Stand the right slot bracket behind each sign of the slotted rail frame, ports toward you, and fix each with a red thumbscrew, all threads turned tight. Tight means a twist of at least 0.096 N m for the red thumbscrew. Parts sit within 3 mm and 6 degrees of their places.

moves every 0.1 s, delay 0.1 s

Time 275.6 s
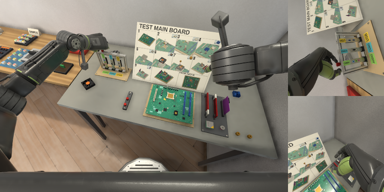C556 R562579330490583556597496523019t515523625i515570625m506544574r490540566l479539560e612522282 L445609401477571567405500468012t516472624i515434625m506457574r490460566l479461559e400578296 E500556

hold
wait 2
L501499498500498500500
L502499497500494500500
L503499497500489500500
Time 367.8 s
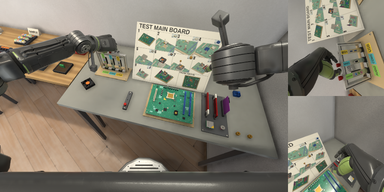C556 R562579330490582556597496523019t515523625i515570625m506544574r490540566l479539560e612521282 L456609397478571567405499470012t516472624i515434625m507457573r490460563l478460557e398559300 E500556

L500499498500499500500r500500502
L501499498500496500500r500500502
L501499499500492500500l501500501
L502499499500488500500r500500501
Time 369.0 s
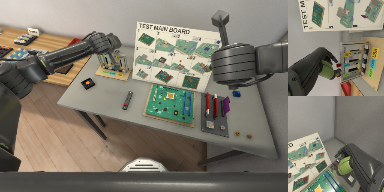C556 R562579330490582556597496523019t515523625i515570625m506544574r490540566l479539560e612521282 L457609397448571548431500427012t515472624i515434625m507457574r490460566l479460559e408566305 E500556

L501498500500491500500
L500499499500495500500
hold
L499499499500499501500
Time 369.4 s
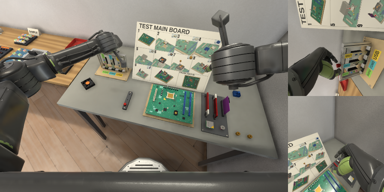C556 R562579330490583556597496523019t515523625i515570625m506544574r490540566l479539560e612521282 L457609397443571542440499420012t515472624i515434625m507457574r490460566l479460559e413567307 E500556

L500499499
hold
hold
hold
L499499499501500499500
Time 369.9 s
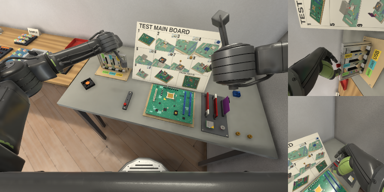C556 R562579330490582556597496523019t515523625i515570625m506544574r490540566l479539560e612521282 L457609397442570541441499419012t515472624i515434625m507457574r490460566l479460559e413567308 E500556

L498499500t500496500i500505500
hold
Li500505500
L500499499t500497500i501505500
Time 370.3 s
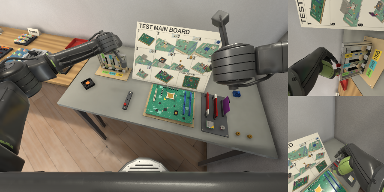C556 R562579330490582556597496523019t515523625i515570625m506544574r490540566l479539560e612521282 L457609398443571542441500419006t515469624i515438625m507457574r490460566l479460559e413567308 E500556

Lt500497500i501505500
Lt500497500i501505500
Lt500501500i500502499
Lt501489496i502513495m500500498r500500499l500500499
Lt502477491i504524489m500500497r500500497l500500497
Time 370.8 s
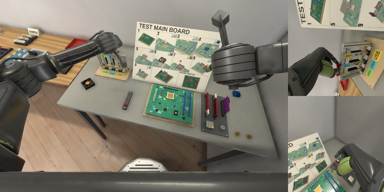C556 R562579330490582556597496523019t515523625i515570625m506544574r490540566l479539560e612521282 L457609398443571542441500419003t515467624i516442625m507457574r490460566l479460559e413567308 E500556

Lt504468485i506532483
L500499498500501500500t504470486m500500497r500500497
L500499498500504500500m500500497r500500497l501499498
L500499498500508500500m500500497l501499498e492495497
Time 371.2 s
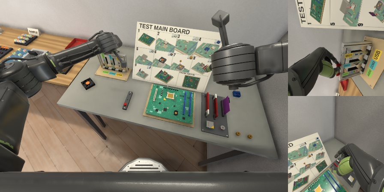C556 R562579330490583556597496523019t515523625i515570625m506544574r490540566l479539560e612521282 L457609398443571543440500420000t516465623i517443625m507457571r490460562l479460556e413567307 E500556

L499499497500512500500m500500497r500500497l501499498
L499499497500515500500m500500497r500500497l500500498
L499499497500517500500
L499499497500518500500m500500497r500499497l500500498
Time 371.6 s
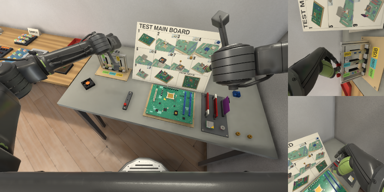C556 R562579330490583556597496523019t515523625i515570625m506544574r490540566l479539560e612521282 L456609398453570554424500435000t516464623i516442625m507456567r490460559l479460553e406565304 E500556

L499499497500517500500
L499499497500517500500
L499500497499517500500t501472487m500499498r499499499l500499499
L498500498499517500500
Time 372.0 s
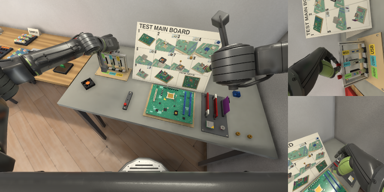C556 R562579330490582556597496523019t515523625i515570625m506544574r490540566l479539560e612521282 L456609397466570563412500453000t517464623i516442625m507456565r490459557l479459552e402563302 E500556

L499499498500514500500
L499499498500510500500i506533482r500498499
L499499499500505500500
hold
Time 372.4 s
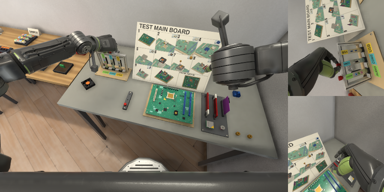C556 R562579330490583556597496523019t515523625i515570625m506544574r490540566l479539560e612521282 L456609397478570568405500470000t518463623i516442625m507455563r490457556l478458551e399559300 E500556

hold
Lt500473488
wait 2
Lt499486495i503518493
Lt500501500i500501500
Lt500502500i500498500
Lt500504500i500496500
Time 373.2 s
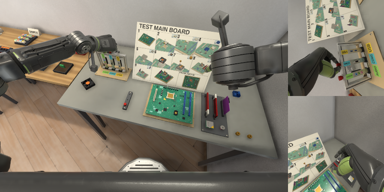C556 R562579330490582556597496523019t515523625i515570625m506544574r490540566l479539560e612521282 L456609397478570568405500470003t518465623i516440626m507455563r490457556l478458551e398559301 E500556

Lt499506500i499494499m500500502r500501502l500501502
Lt498508501i499494499m500501505r500503503l500502504
Lt498504501i499497500m500501504r500501505l500501503
Lm500501507r500501503l501501505
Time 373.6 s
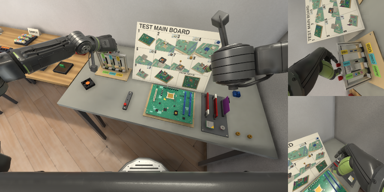C556 R562579330490583556597496523019t515523625i515570625m506544574r490540566l479539560e612521282 L456609397478570568405500470012t516472624i515434625m507456567r490459559l478460554e398559300 E500556

Lr500499505
Lm499500505r500501505l501501504
Ll500500502
Lm500500502r500501503
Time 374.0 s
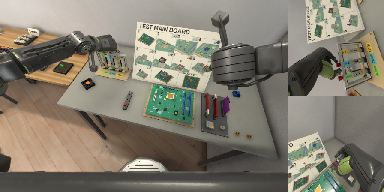C556 R562579330490582556597496523019t515523625i515570625m506544574r490540566l479539560e612521282 L456609397478570568405500470012t516472624i515434626m506457573r490460565l478461559e398559300 E500556

Ll500500501
L500498498
L500495498
L500489499499500499500
L501482499497499498500
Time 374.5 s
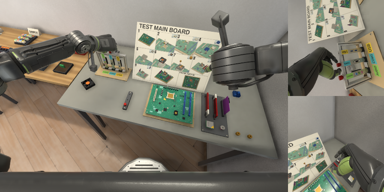C556 R562579330490582556597496523019t515523625i515570625m506544574r490540566l479539560e612521282 L456608397478571567405500470012t516472624i515434626m507457574r490460566l479461560e398559300 E500556

L502479495493498497500t500503500i500498499e501484502
L504480489487497495500i500498500
L507486480484496493500i500498500
L511496469484496492500
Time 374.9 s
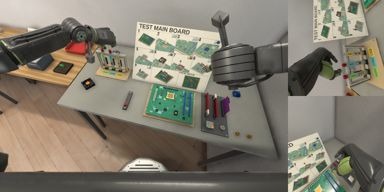C556 R562579330490582556597496523019t515523625i515570625m506544574r490540566l479539560e612521282 L458601392481582554406501466015t515474624i515432626m507457574r490460566l479461560e398552301 E500556

L513506460485496493500
L514514456487497494500
L515520454489497495500e490503491
L515522455490497495500e490502491
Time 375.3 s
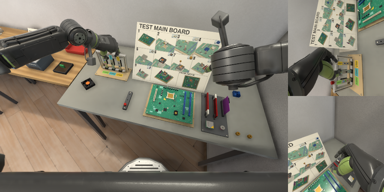C556 R562579330490583556597496523019t515523625i515570625m506544574r490540566l479539560e612522282 L463605376486592537408502461015t515475624i515432626m507457574r490460566l479461560e395553298 E500556

L515522455491498495500
L514524455491498496500
L515522455491498496500
L515523456491498496500
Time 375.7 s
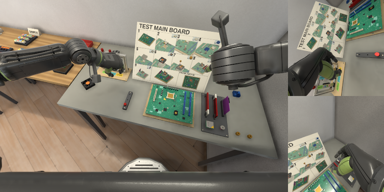C556 R562579330490582556597496523019t515523625i515570625m506544574r490540566l479539560e612521282 L470617354492597523410502457015t515475624i515432626m507457574r490460566l479461560e390556294 E500556

L514522458491498496500
L512519462491497496500
L511516467491498496500
L509513473491498496500
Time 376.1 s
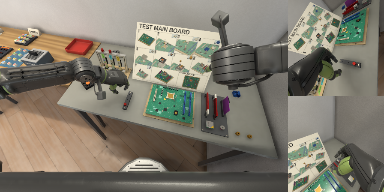C556 R562579330490582556597496523019t515523625i515570625m506544574r490540566l479539560e612522282 L475626338497600509411501454015t515475624i515432626m507457574r490460566l479461560e388562291 E500556

L507510480493498496500e500504499
L504506488495499497500
L502502493497500499500
L501500497
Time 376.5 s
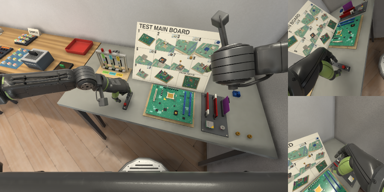C556 R562579330490583556597496523019t515523625i515570625m506544574r490540566l479539560e612522282 L477629332500600501412501452015t515475624i515432626m507457574r490460566l479461560e388563291 E500556

L501499498499500500500
hold
L500499499
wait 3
L500502499t500498500i500503499
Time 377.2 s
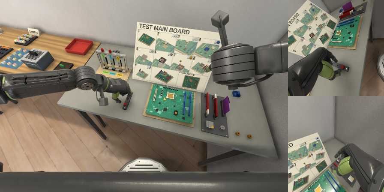C556 R562579330490582556597496523019t515523625i515570625m506544574r490540566l479539560e612521282 L477629331500600500412500452015t515475624i515432626m507457574r490460566l479461560e388563291 E500556

L500506499t500493499i501507498m500500498r500500498l500500498
L500512499t500499500i500502500m499500500r500500499l501500500
L500516498500499500500t500496499i500504499m500500499r500500499l500500499
L500517498t500493498i500507498m500500497r500500497l501500497
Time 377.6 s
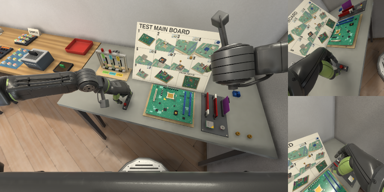C556 R562579330490582556597496523019t515523625i515570625m506544574r490540566l479539560e612521282 L477633331500600500412500452010t515471624i516436625m506457573r490460565l479461559e389564291 E500556

L500515499t500500501i500499500m500499501r500500501l500500501
L500510499t500498500i500501500m500499500r500499500l501500500
L500505499t499505502i499494502m500500502r500500502l500500502
Lt500503501m500500502r500500501
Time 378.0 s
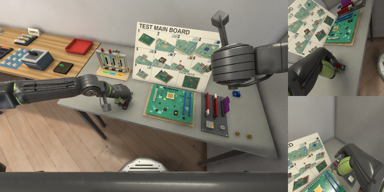C556 R562579330490583556597496523019t515523625i515570625m506544574r490540566l479539560e612521282 L477639331500600500413500451007t515469624i516437624m507456573r490460565l479461559e390568291 E500556

L500500499
Lt500494500i500504500
hold
hold
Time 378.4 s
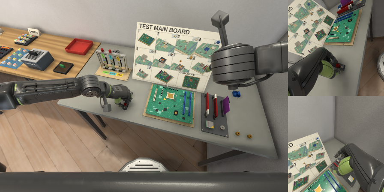C556 R562579330490582556597496523019t515523625i515570625m506544574r490540566l479539560e612521282 L477639331500600500413500451005t515467625i515438625m507456574r490460566l479461559e390568291 E500556

Lt500495500i501504500
Lt500496500i501504500
Lt500497499i500503499m500500499
Lt501493497i501507497m500500497r500500498l500500498
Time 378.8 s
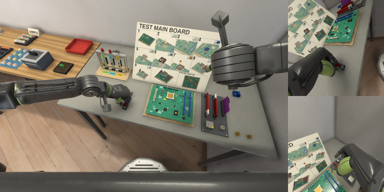C556 R562579330490582556597496523019t515523625i515570625m506544574r490540566l479539560e612521282 L477639331500600500413500451002t515465625i516439626m506456574r490460566l479461559e390568291 E500556

L500499499t501489496i501510496r500500497
Lm500500497l501500497
Lm500500497r500500497
Lm500500497r500500497l501499498
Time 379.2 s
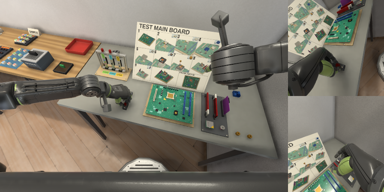C556 R562579330490583556597496523019t515523625i515570625m506544574r490540566l479539560e612521282 L477639331500600500413500451001t515464624i516440625m507456571r490460563l479461557e390568291 E500556

Lm500500497l501500498
Lm500500497r500500497l500500498
hold
L500497499m500500497r500500497l500500498
L500492499
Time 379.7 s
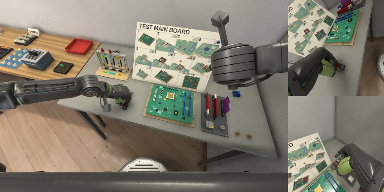C556 R562579330490582556597496523019t515523625i515570625m506544574r490540566l479539560e612521282 L477639331500600500413500451001t515464624i516440625m507456567r491460559l479461554e390568291 E500556

L500482500m500500497r499499498l500499498
L499471502500499500500
L498460509500496500500
L497452518500494500500m500499499r500498499l500499499e498476504
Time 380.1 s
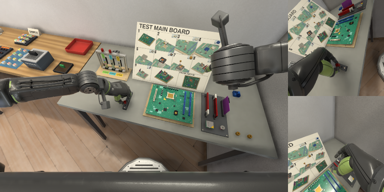C556 R562579330490582556597496523019t515523625i515570625m506544574r490540566l479539560e612521282 L477630332500600500413500450001t515464624i516440625m507456564r490459557l479460552e388563291 E500556

L495453529500492500500e503475508
L494458537500490500500
L493464542500489500500
L492469545500488500500
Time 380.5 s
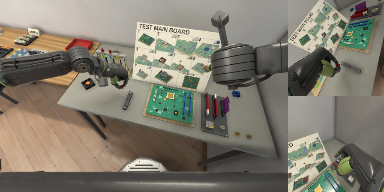C556 R562579330490582556597496523019t515523625i515570625m506544574r490540566l479539560e612522283 L475614343500600500419500441002t515464624i516440625m507455563r490458556l478459551e390556294 E500556

L491472546500487500500
L491474547500486500500
L491476549501485501500e521488518
L490478550501484501500e524488518
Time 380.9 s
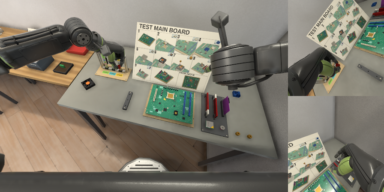C556 R562580330490583556597496523019t515523625i515570625m506544574r490540566l479539560e612521282 L472600366500600499434500425002t515464624i516440625m507455563r490458556l478459551e398550301 E500556

L490484549501483500500e526491518
L491491546501482500500e527494516
L492500539501482501500
L493508529500484501500
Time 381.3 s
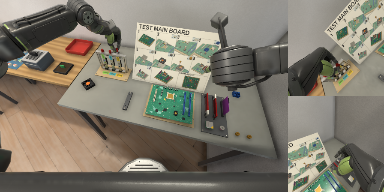C556 R562580330490582556597496523019t515523625i515570625m506544574r490540566l479539560e612522282 L468595385500600500452500412002t515464624i516440625m507455563r490458556l478459551e407547306 E500556

L496514519501487501500
L497521511501490501500
L499519504501494500500
L499513500501497500500
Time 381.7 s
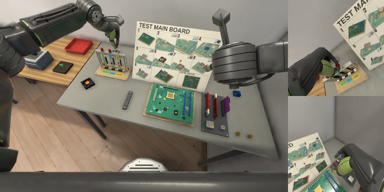C556 R562578330490582556597496523019t515523625i515570625m506544574r490540566l479539560e612521282 L466601395499600499471499404002t515464624i516440625m507455563r490458556l478459551e415549310 E500556

L500507498
L499503498
hold
L500499499
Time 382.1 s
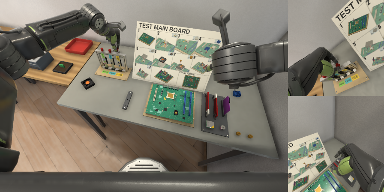C556 R562578330490582556597496523019t515523625i515570625m506544574r490540566l479539560e612521282 L467604395499600500473500404002t515464624i516440625m507455563r490458556l478459551e414550310 E500556

L500499499
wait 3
L500500498
L500502498500500499500
L500503498
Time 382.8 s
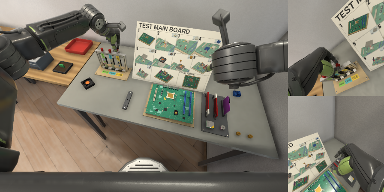C556 R562579330490582556597496523019t515523625i515570625m506544574r490540566l479539560e612521282 L467604395499600500473500404002t515464624i516440625m507455563r490458556l478459551e415550310 E500556

L500503498
L500503498
L500503498
L499502499
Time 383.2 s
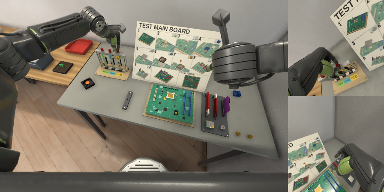C556 R562579330490582556597496523019t515523625i515570625m506544574r490540566l479539560e612521282 L467606395500600500473500404002t515464624i516440625m507455563r490458556l478459551e414552310 E500556

L499502499
L500502499
L500502498
L500501499t502489496r500499499l500499500
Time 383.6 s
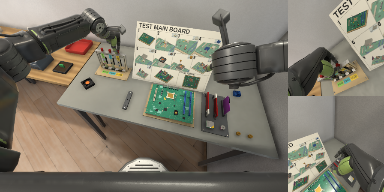C556 R562578330490582556597496523019t515523625i515570625m506544574r490540566l479539560e612521282 L467608395500600500473500404002t515464624i516440625m507455563r490458556l478459551e414552310 E500556

L500499499
hold
hold
hold
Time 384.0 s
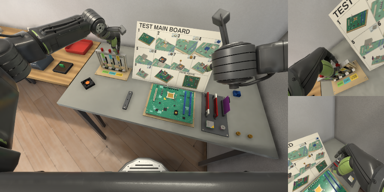C556 R562579330490582556597496523019t515523625i515570625m506544574r490540566l479539560e612521282 L467608395500600500473500404001t515464624i516440625m507455563r490457556l478458551e414552310 E500556

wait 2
Lt501493498i501507498m500500501r500500501l500500501
Lt500504500i500496500m500500502r500501502
Lt500505500i500495500m500500503l500501502
Lm500500503r500501502
Lt501502500i499498500r500500502l501501502
Lm500500502r500500502
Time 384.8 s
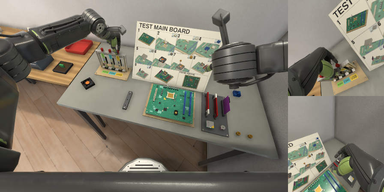C556 R562579330490583556597496523019t515523625i515570625m506544574r490540566l479539560e612521282 L467608395500600500473500404008t515468624i516436625m507455566r490458558l478459553e414552310 E500556

Lt501499500i499501500l501500502
Lt501495499i501505499m500500502r500500501
Lt501488498i502512498r500500501
Lt501484496i503515496
Lt497486496i502514496
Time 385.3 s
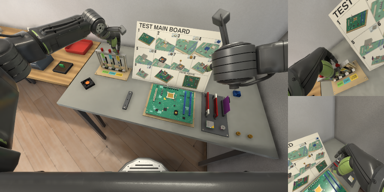C556 R562578330490582556597496523019t515523625i515570625m506544574r490540566l479539560e612521282 L467608395500600500473500404003t516465623i516440624m507455568r490458560l479459555e414552310 E500556

Lr500500501
Li502513496m500500501l500500501
Lt498486496i503513496
Lt499485496
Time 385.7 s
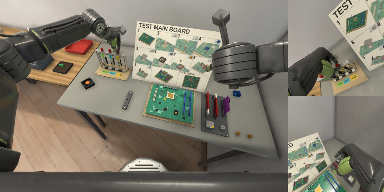C556 R562579330490582556597496523019t515523625i515570625m506544574r490540566l479539560e612521282 L467607395500600500472500404001t514464624i516441625m507455569r490458561l479459555e414552310 E500556

Lt499484496i503514495
Li503514495
Lt501484496
Lt502484496i501514495
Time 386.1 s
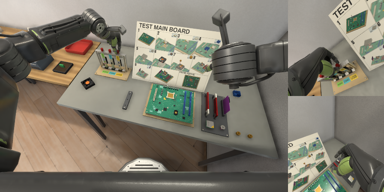C556 R562578330490582556597496523019t515523625i515570625m506544574r490540566l479539560e612521282 L467607395500600500473500404000t510463624i522442625m507455570r490458561l478459556e414552310 E500556

Lt496497500i502501500
Lt494500499i504499500
Lt495501499i504497500
Lt499503500i501496500
